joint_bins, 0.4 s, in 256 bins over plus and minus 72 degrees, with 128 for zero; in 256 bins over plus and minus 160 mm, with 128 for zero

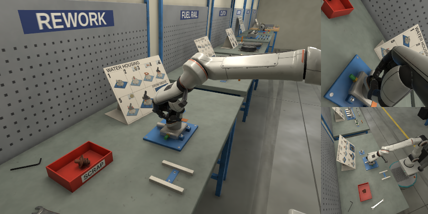R joints 4 7 93 -33 50 -14, 683 -100 978, -1 -34 -94, 100 0 -1, 0, tips 24 52 154, 26 80 157, 9 62 98, -14 58 87, -31 56 79. Torso joints 327. Base. Camera 349 587 1396, 44 -79 -43, -88 -48 0

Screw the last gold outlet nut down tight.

121 134 120 100 148 162 0 129 130 127 129 126 127 128 129 127 127 128 126 128 129 128 128 128 128 128
